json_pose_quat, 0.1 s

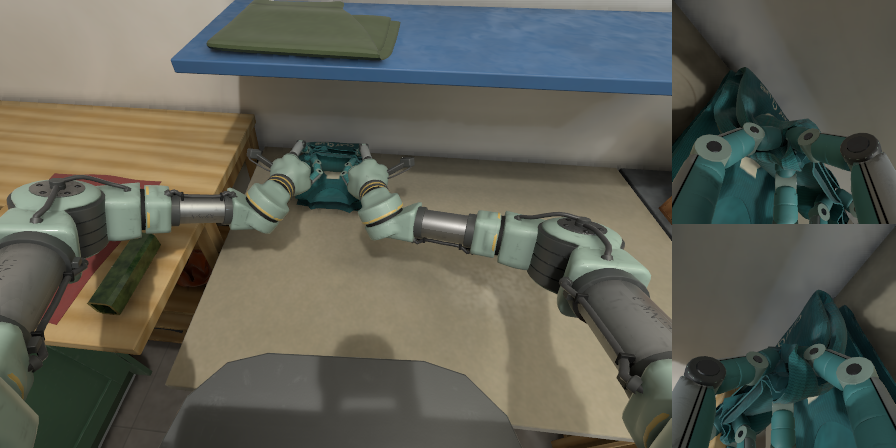R 721 -19 123, 96 18 -20, -20 1 -98, 6, tips 0 -12 145, 10 4 145, -9 4 145. L 725 103 125, 95 -24 -20, 21 -1 98, 4, tips 0 10 145, 8 -5 144, -10 -4 145. Base. Head 3 49. Camera 105 5 591, 66 3 -75, 5 -100 0
{"right": {"position": [0.721, -0.019, 0.123], "rotation": [0.496, -0.586, 0.507, -0.392], "gripper": 0.006, "thumb": [0.000, -0.012, 0.145], "index": [0.010, 0.004, 0.145], "middle": [-0.009, 0.004, 0.145]}, "left": {"position": [0.725, 0.103, 0.125], "rotation": [0.506, 0.600, 0.490, 0.379], "gripper": 0.004, "thumb": [0.000, 0.010, 0.145], "index": [0.008, -0.005, 0.144], "middle": [-0.010, -0.004, 0.145]}, "base": [0.000, 0.000, 0.000], "head": [0.050, 0.849]}

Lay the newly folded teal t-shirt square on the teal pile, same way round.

{"right": {"position": [0.713, -0.020, 0.112], "rotation": [0.489, -0.591, 0.513, -0.384], "gripper": 0.000, "thumb": [0.000, -0.008, 0.143], "index": [0.002, 0.001, 0.141], "middle": [-0.001, 0.001, 0.141]}, "left": {"position": [0.717, 0.104, 0.113], "rotation": [0.500, 0.605, 0.497, 0.370], "gripper": 0.000, "thumb": [0.000, -0.002, 0.137], "index": [-0.008, 0.005, 0.133], "middle": [0.009, 0.005, 0.133]}}
